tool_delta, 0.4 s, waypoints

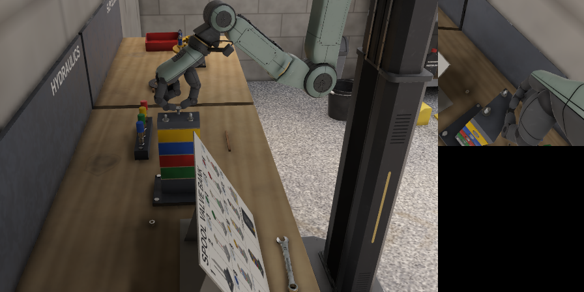R -108 482 1024, 0 100 0, -94 0 -33, 4, tips 22 39 129, 25 69 130, 8 54 75, -14 51 68. Base. Camera 733, 0 50 87, 100 -1 0

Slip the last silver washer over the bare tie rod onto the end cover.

R500500504500500500496t501506498i501495498m500500500r500500500 B500500500
